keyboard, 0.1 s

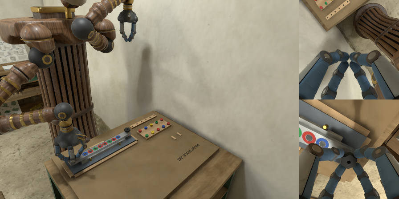R -379 762 766, 0 100 0, -89 0 -46, 37, tips 0 -29 177, 27 2 179, -1 27 180, -29 3 179. L -137 245 1351, 0 100 0, -57 0 -82, 10, tips 0 14 179, 14 0 178, 0 -15 179, -14 0 178. Base. Camera 867, 2 46 89, 100 -4 0

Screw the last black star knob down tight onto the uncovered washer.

R> a1 q2 j1 thumb 0 -2 0 index 1 0 -1 ring -1 0 -1 L> x1
